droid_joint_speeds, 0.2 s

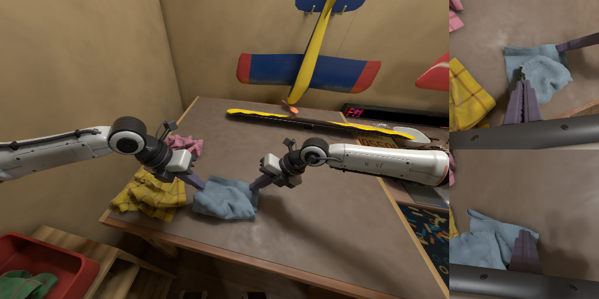R joints 80 50 -102 107 -90 46 65, 451 -106 797, 11 48 -87, -19 -85 -50, 0. L joints 77 50 -84 120 84 -64 56, 412 80 876, 11 -43 -89, -24 -89 40, 2. Torso joints 328. Base. Head 0 45. Camera 151 0 1300, 71 0 -71, 0 -100 0

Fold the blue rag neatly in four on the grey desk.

[0.00, 0.00, 0.00, 0.00, 0.00, 0.00, 0.00, 1.00, -0.03, -0.35, -0.06, -0.57, 0.19, -0.17, -0.33, 1.00, 0.000, 0.000, 0.000, 0.00, 0.00, 0.00]
